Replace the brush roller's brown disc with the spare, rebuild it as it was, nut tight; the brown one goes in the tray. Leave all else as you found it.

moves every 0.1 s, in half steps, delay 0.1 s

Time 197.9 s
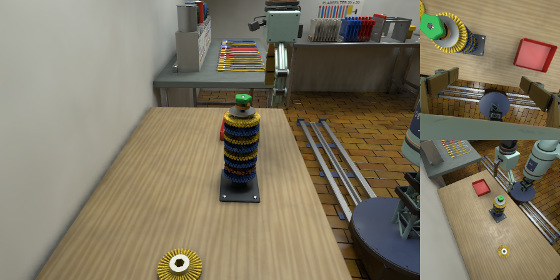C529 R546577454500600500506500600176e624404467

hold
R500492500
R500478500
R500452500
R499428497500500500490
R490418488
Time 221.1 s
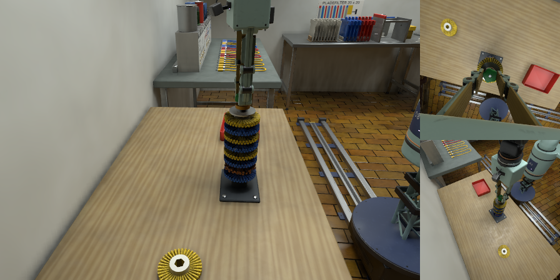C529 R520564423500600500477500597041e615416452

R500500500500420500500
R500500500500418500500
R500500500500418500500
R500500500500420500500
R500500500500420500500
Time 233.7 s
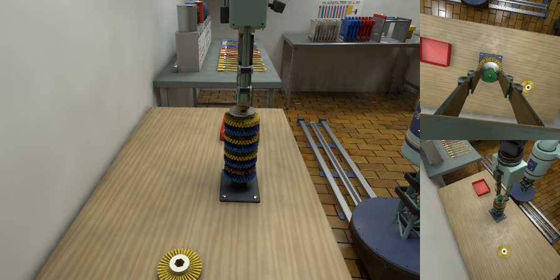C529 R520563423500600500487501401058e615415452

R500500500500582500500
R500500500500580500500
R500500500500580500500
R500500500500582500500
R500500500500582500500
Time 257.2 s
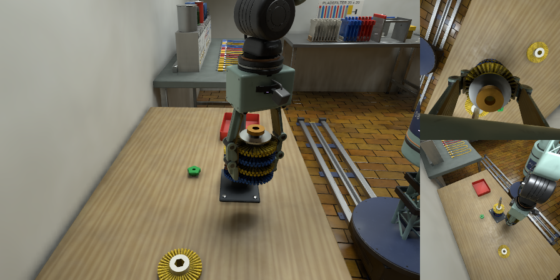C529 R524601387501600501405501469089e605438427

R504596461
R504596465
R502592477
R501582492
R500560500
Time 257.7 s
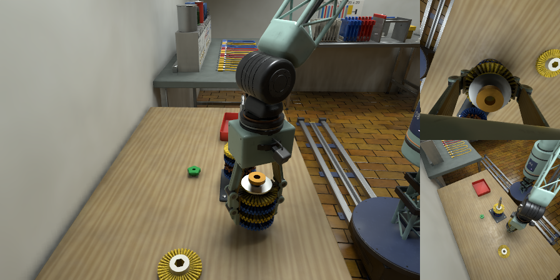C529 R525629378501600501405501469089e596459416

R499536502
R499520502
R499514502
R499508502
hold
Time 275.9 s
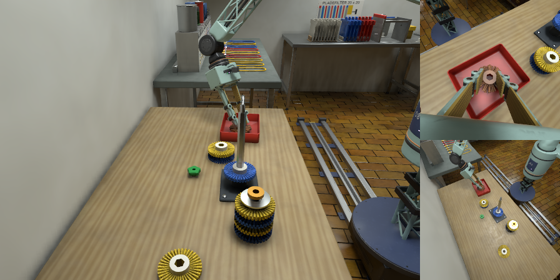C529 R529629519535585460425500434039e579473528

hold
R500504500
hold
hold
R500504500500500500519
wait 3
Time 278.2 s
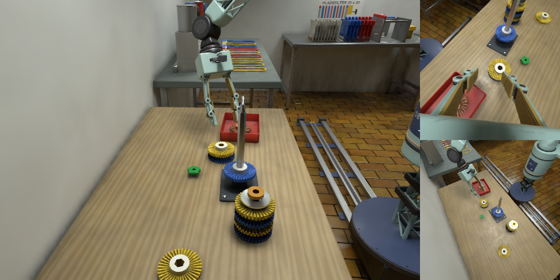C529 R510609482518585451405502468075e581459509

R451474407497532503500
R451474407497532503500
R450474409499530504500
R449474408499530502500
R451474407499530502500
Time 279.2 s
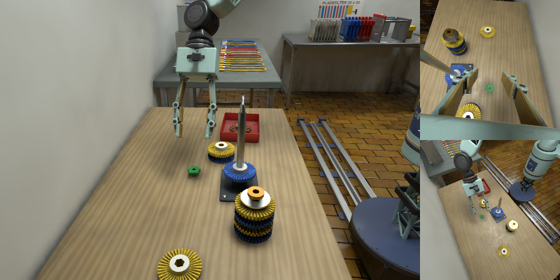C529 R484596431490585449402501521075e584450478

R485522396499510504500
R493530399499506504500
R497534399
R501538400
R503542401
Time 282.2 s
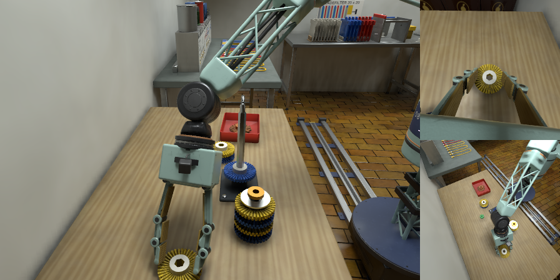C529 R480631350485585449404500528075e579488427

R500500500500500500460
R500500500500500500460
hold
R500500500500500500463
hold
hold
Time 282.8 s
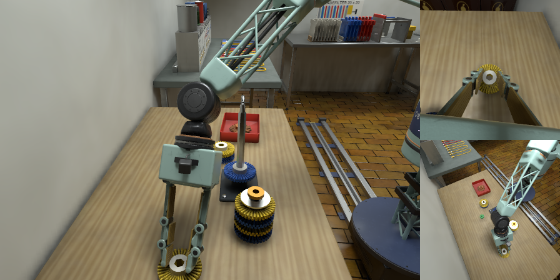C529 R480631350485585449404500528040e579488427

hold
hold
hold
R502484501
R503462503
R513434518502494501500
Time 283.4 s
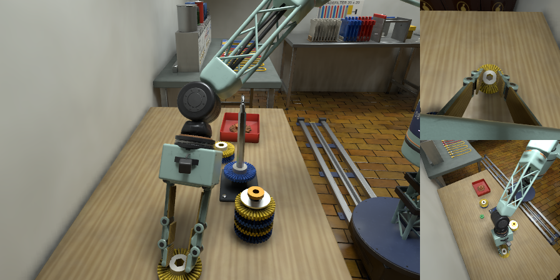C529 R480630350485584449404500528039e580487427

R523416530503488499500
R536412545501482498500
R546420555501478496500
R548426560501476496500
R549424563502476494500
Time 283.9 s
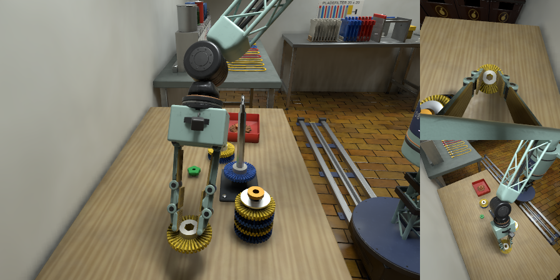C529 R487610359489584448402498518039e585466435

R549424563502476494500
R549424563501474496500
R549426563501474496500
R549424563502476494500
R550424561502476494500
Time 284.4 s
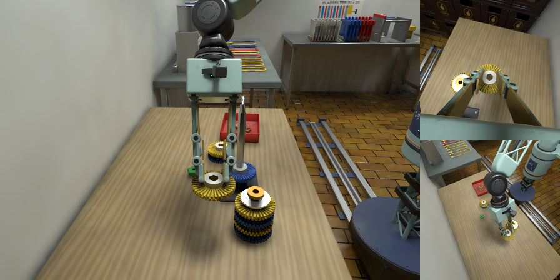C529 R500589376500585447400497497039e591446446

R550426561501474496500
R551426564501474496500
R549426563500476494500
R548424565502476494500
R546426566501474496500
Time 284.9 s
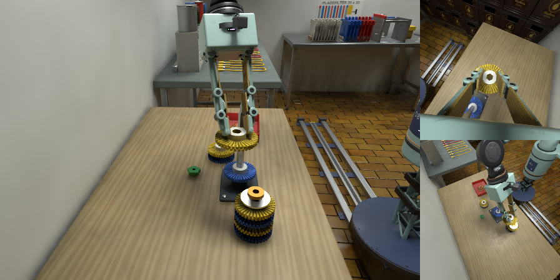C529 R514569392511585448403498477039e600430457

R539430572501476496500
R525438582501480496500
R506452592500484496500
R489470594501488496500
R481486574501492496500
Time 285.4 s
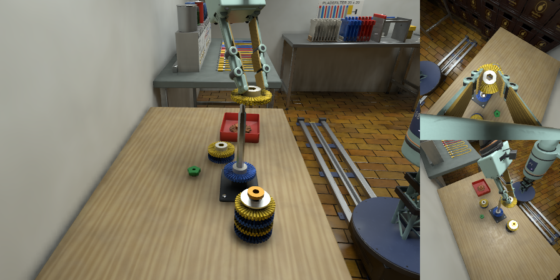C529 R523551413520585451408498460039e607420468

R485496548
R490502522
R495502507
hold
hold
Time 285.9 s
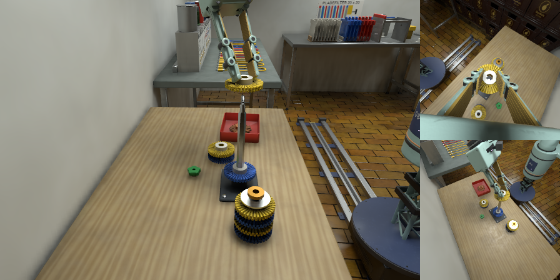C529 R519549424523585452410500457039e604423474

R499514502
R499528502
R500538500
R500538500
R500540500
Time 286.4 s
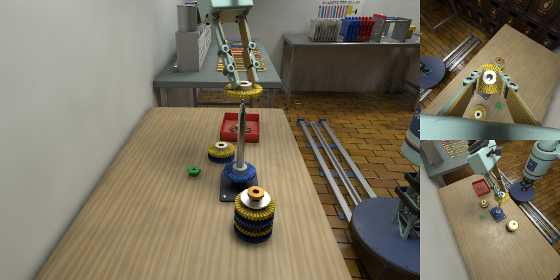C529 R519554424523585452410500456039e602425474

R500542500
R500540500
R500538500
R500534500
R500530500
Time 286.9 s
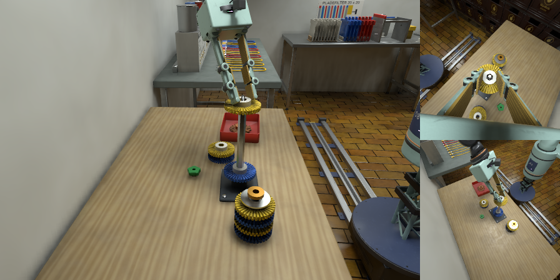C529 R519565424523585452410500456039e598429473

R500516500
R500504500
hold
hold
R500516500
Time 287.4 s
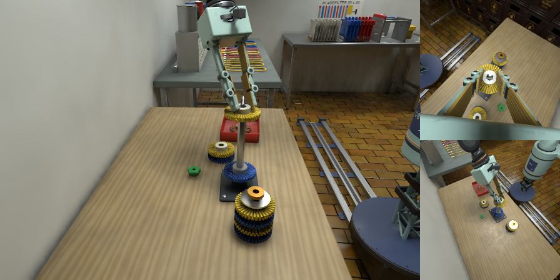C529 R519569424523585452410500457039e597431473

R500534500
R500558500
R499570502
R500580500
R500578500
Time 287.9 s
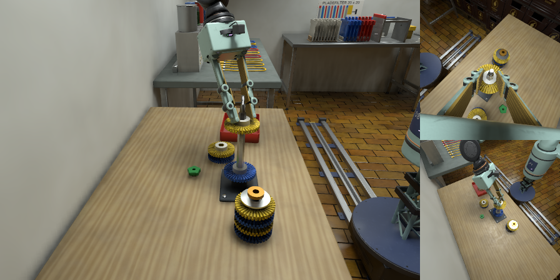C529 R519583424524585452410500456039e591440473

R498576499
R500576500
R500576500
R499570502
R500556500
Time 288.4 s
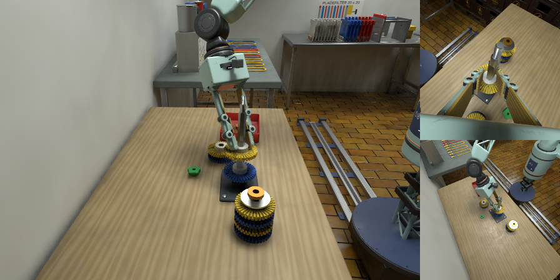C529 R519602424523585452410500456039e585449472

R500538500
R499522502
R500516500
R500510500
hold
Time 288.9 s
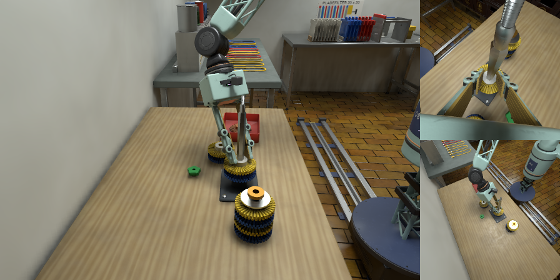C529 R519612424523585452410500457039e581456472

hold
R500504500502498501527
hold
R500504500500500500500
hold
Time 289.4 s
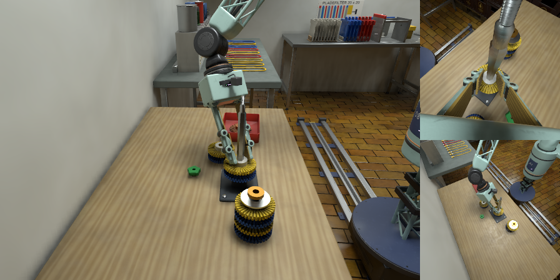C529 R519612424524585453410500456043e581456472

R500504500
hold
R498502506500500500510
R491496518
R482486538500500500527
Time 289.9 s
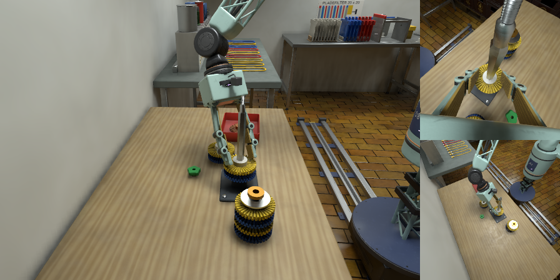C529 R519612425523585452410500456076e581456472

R470476559
R465476579500502500536
R465484589500504500500
R470500591500506500511
R477518592500510500500
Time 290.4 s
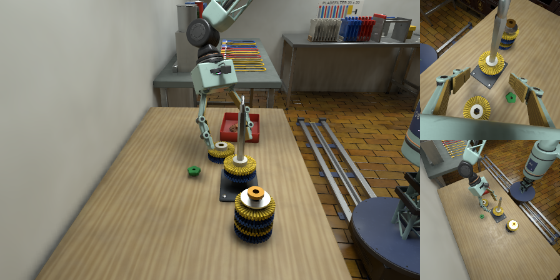C529 R511607442523585452410500457121e580457483

R484532588500512500500
R488536585502512501500
R488532572502510501500
R492522550502508501500
R497512526
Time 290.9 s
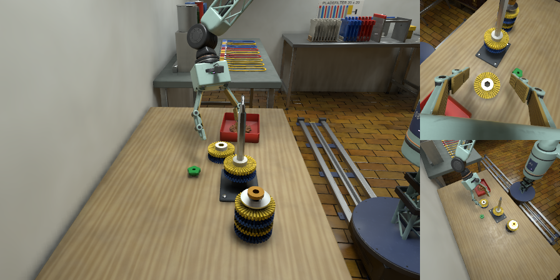C529 R507615465519584449406500466125e578463499

R499506508502502501500
hold
hold
hold
hold
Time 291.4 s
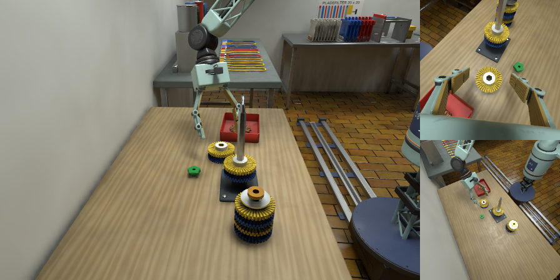C529 R506616469517585449405500469125e578464502

R500510500
R503524499
R501544498
R500558500501500503500
R499560502
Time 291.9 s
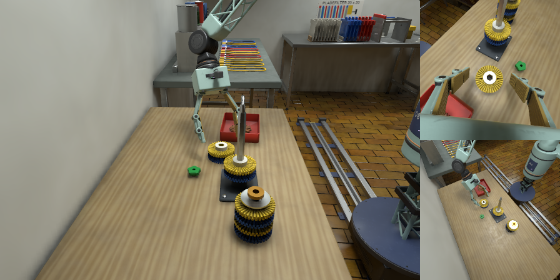C529 R507621468517585450405501468125e576468501

R502554501
R500538500
R500526500
hold
hold
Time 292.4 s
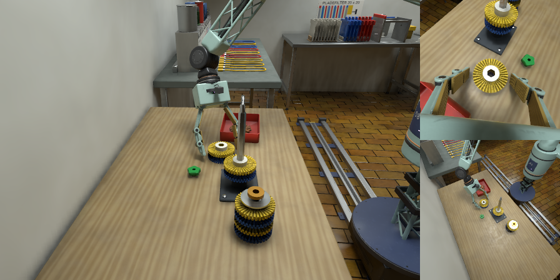C529 R507634468517585450405500468125e573476502

R500498500500500500500
R500500500500500500460
R500502500500500500460
R500500500500500500460
R500500500500500500460
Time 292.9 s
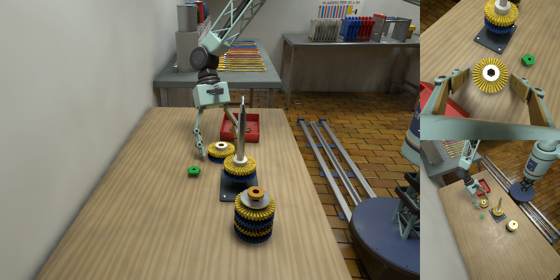C529 R507634468517585450405500468123e573476502

R500500500500500500464
hold
hold
hold
hold
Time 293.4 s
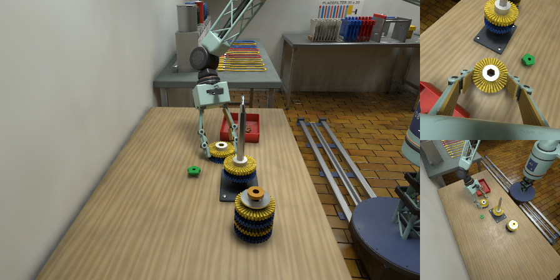C529 R507634469517585450405500468089e573476502

hold
R501484498
R501464496
R503432492
R504410484
R507398475
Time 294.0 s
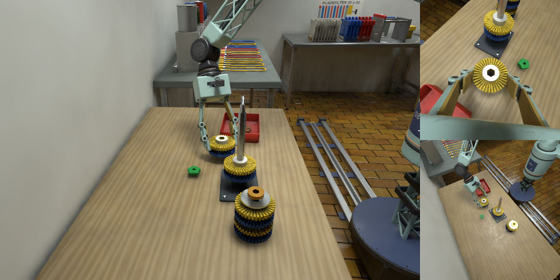C529 R507624467516585450405499469089e575470501

R508400467
R509400463
R509400463
R509400463
R509400463
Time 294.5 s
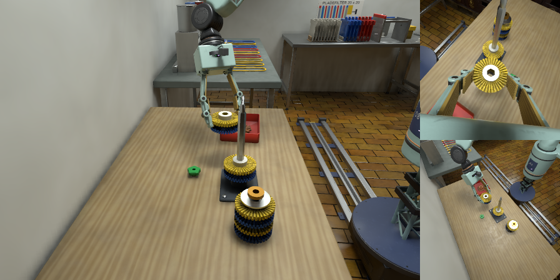C529 R509597458515586451405499469089e585449495

R510400461
R509400463
R509402463
R513404460
R515410448
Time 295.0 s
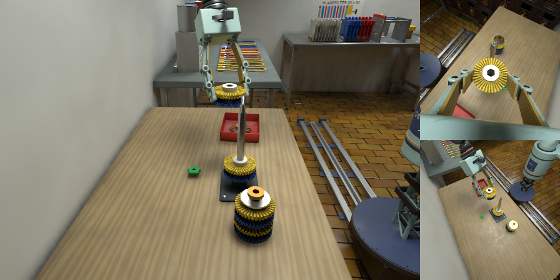C529 R512570448516586451405499469089e596433488

R519420437
R524440424
R526460418
R521480433
R514492456
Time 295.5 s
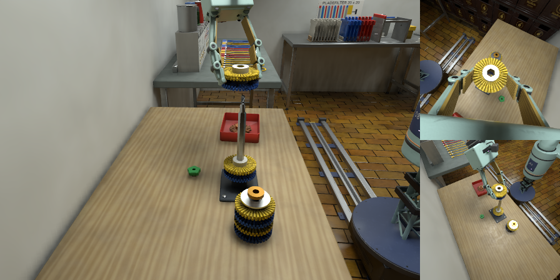C529 R518553429516586451405500468089e605421478

R507498481
hold
hold
R500500500
hold
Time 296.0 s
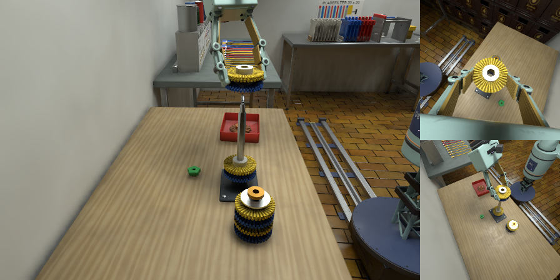C529 R519552425517585450405500468089e606420475

hold
hold
R499512502
R499526502
R498538499
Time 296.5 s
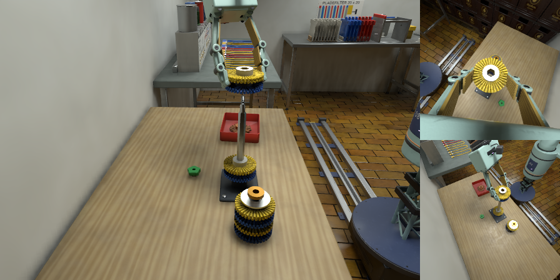C529 R519555425517585450405500468089e605421475

R500540500
R500540500
R499540502
R499540502
R500540500
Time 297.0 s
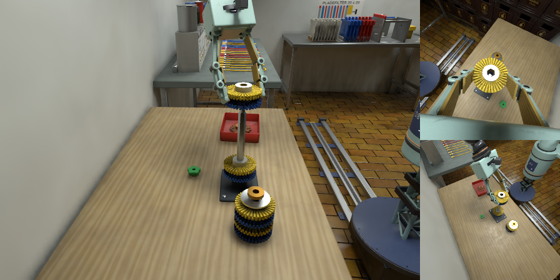C529 R519565425517585450405500468089e602425475

R500534500
R500528500
R500516500
hold
hold
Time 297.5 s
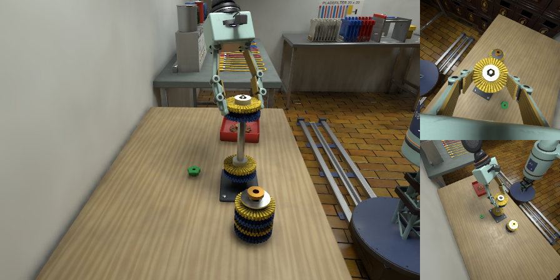C529 R519573425517585450405500468089e599429475

hold
hold
R500516500
R500536500
R500560500
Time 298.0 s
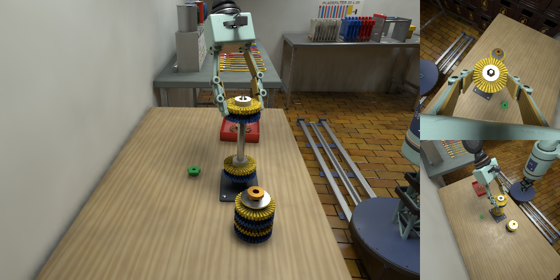C529 R519575425517585450405500468089e598430475

R500574500
R500582500
R500582500
R500578500
R500576500
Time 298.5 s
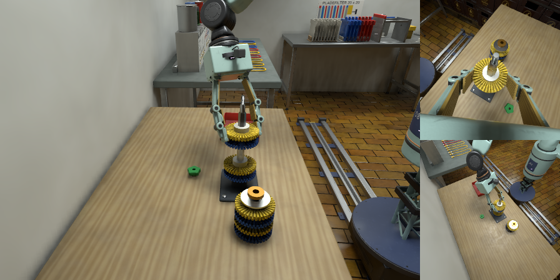C529 R519598425517585450405500468089e589443474

R500560500
R498542499
R500524500
R500516500
R500508500
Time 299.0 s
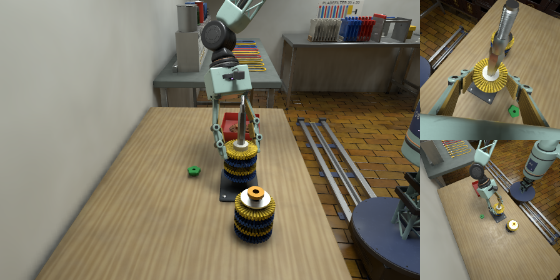C529 R519609425516585450405500468089e585450474

hold
R500504500
hold
R500504500500500500527
hold
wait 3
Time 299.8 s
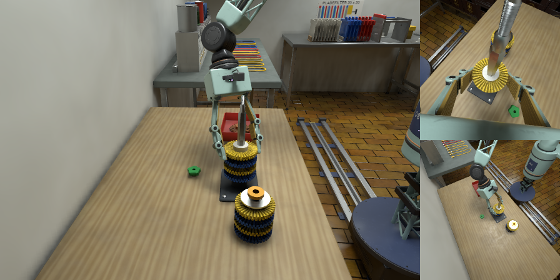C529 R519609425517585450405500468103e584450474

hold
R501498498
R504490489506500502500
R509478476511500504505
R518458451519500507500
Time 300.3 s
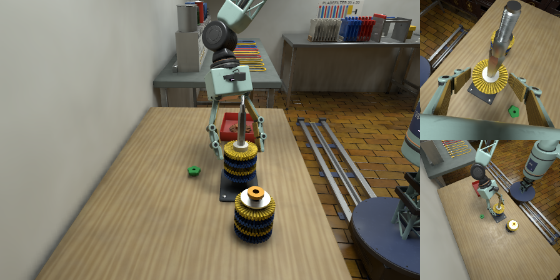C529 R520607422515587452405500468116e587447471

R521444433525500507508
R524440419531500509500
R521450414534500511500
R515472403534500511500
R506498398533498510500
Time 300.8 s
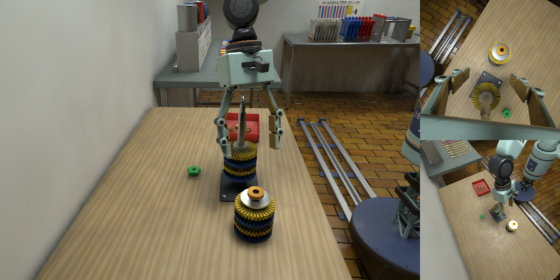C529 R525594401507597477405500469124e602432446

R498518397533498510500
R497522405528500510500
R497520427522500510500
R500514455514500507500
R499506478
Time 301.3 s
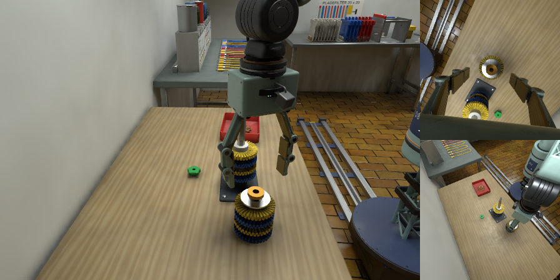C529 R525599380501600500405501469124e606440422

hold
hold
R500500500
hold
hold
R500514500
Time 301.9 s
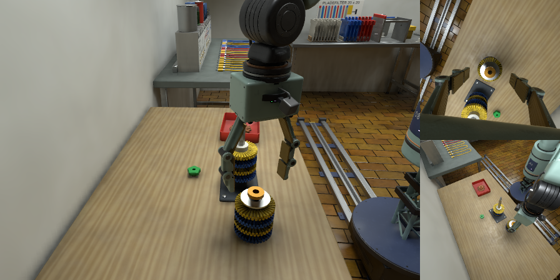C529 R524599379500600500405500469124e606440421

R500534500
R500562500
R500582500
R498596499500500500500
R500598500
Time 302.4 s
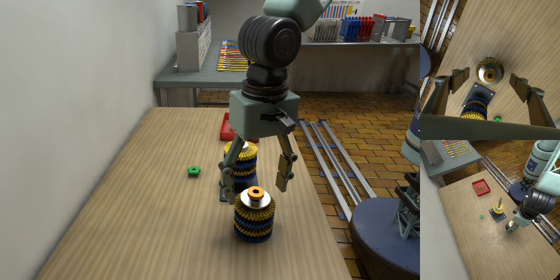C529 R524614379500600500405500469124e600451418

R500590500
R500578500
R500556500
R502536501
R502514501
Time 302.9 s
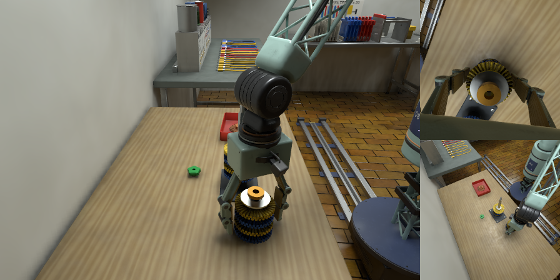C529 R524634379501600500405501469124e595463416

hold
hold
R498498499500500500460
R498500499500500500460
R500500500500500500460
